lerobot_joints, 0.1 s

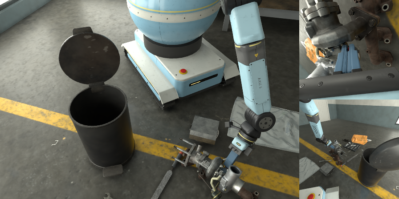R joints 19 115 19 46 -105 42 52, 827 -226 183, 16 -57 -81, -21 78 -59, 4. Camera 1125 -670 1038, -65 26 -72, 42 90 -5
{"j1.pos": 18.5, "j2.pos": 114.8, "j3.pos": 18.7, "j4.pos": 45.5, "j5.pos": -104.9, "j6.pos": 42.3, "j7.pos": 51.8, "grip.pos": 4}

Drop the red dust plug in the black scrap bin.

{"j1.pos": 18.4, "j2.pos": 114.8, "j3.pos": 18.7, "j4.pos": 45.8, "j5.pos": -104.9, "j6.pos": 42.3, "j7.pos": 52.2, "grip.pos": 7}
